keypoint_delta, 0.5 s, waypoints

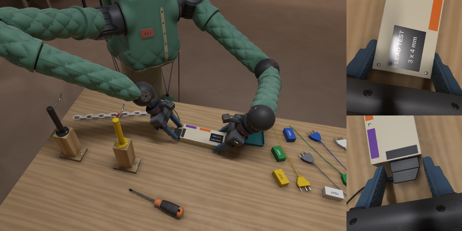R 9 748 595, 59 79 -18, -29 0 -96, 53. L 172 762 555, -54 83 16, 29 0 96, 72. Camera 783, -1 74 67, 100 1 0

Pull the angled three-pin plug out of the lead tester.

R499500499495500480508501523 L500500500497499490503500509
